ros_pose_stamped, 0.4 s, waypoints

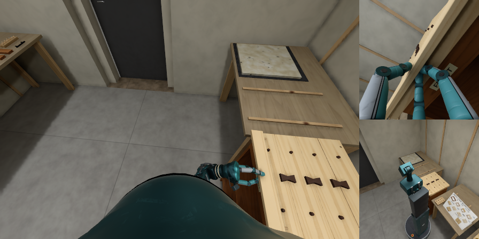R 270 -369 93, -20 -98 0, 0 0 -100, 14, tips 0 -27 153, 8 5 154, -9 5 153. Base. Camera 103 -2 798, 58 -3 -82, -6 -100 0
pose: {position: {x: 0.2700, y: -0.3692, z: 0.0935}, orientation: {x: -0.070, y: -0.703, z: 0.703, w: 0.074}}
gripper: {position: 0.0139}
thumb: {thumb_x: 0.0000, thumb_y: -0.0267, thumb_z: 0.1531}
index: {index_x: 0.0079, index_y: 0.0046, index_z: 0.1539}
middle: {middle_x: -0.0086, middle_y: 0.0049, middle_z: 0.1532}
base: {forward: 0.0000, left: 0.0000, turn_left: 0.000}

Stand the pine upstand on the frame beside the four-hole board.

pose: {position: {x: 0.2712, y: -0.3732, z: 0.0960}, orientation: {x: -0.070, y: -0.701, z: 0.706, w: 0.071}}
gripper: {position: 0.0177}
thumb: {thumb_x: 0.0000, thumb_y: 0.0020, thumb_z: 0.1380}
index: {index_x: -0.0231, index_y: -0.0135, index_z: 0.1272}
middle: {middle_x: 0.0196, middle_y: -0.0113, middle_z: 0.1286}
